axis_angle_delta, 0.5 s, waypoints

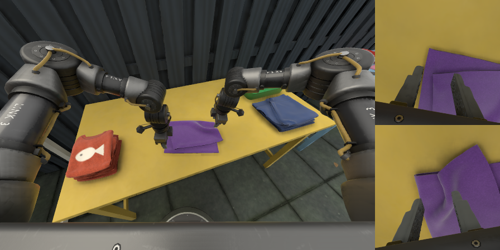R 591 -157 902, 26 4 -96, -96 2 -26, 42. L 466 109 888, 5 0 -100, 100 -2 5, 42. Base. Camera 127 0 1418, 65 0 -76, 0 -100 0

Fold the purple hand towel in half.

right position: -5.5 -0.3 1.9; rotation: -0.19 0.98 -0.02 8.3
left position: 0.1 0.0 -1.2; rotation: 0.03 0.99 0.17 1.2
base: 0.0 0.0 0.0
